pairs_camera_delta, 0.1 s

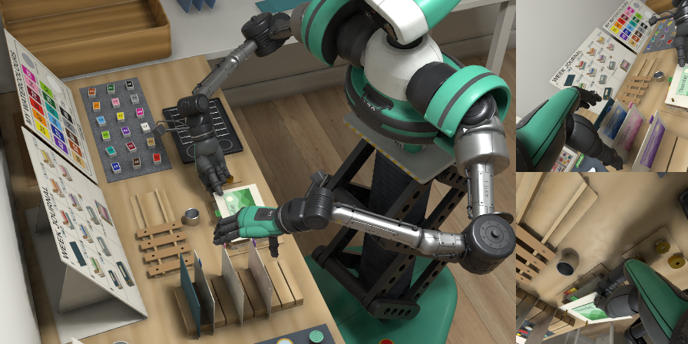R -96 51 2093, 44 79 -44, -9 52 85, 0, tips 14 39 124, 23 52 126, 5 53 126, -10 43 56, -22 42 51. L -20 145 1777, -21 64 74, 93 36 -5, 96, tips 15 12 123, 21 -106 124, 4 -106 125, -13 -107 122, -28 -104 102. Base. Camera 1553, 1 -71 -70

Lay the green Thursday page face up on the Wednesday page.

R: position x=+1 y=+0 z=+0 rotation rx=+1.7 ry=-0.7 rz=+0.7 grip=+1 thumb thumb_x=+0 thumb_y=-1 thumb_z=+0 index index_x=+0 index_y=+3 index_z=+0 middle middle_x=+0 middle_y=+1 middle_z=+0 ring ring_x=+0 ring_y=+0 ring_z=+0 little little_x=+0 little_y=+0 little_z=+0 | L: position x=+0 y=+0 z=+0 | base forward=+0 left=+0 turn_left=+0.0
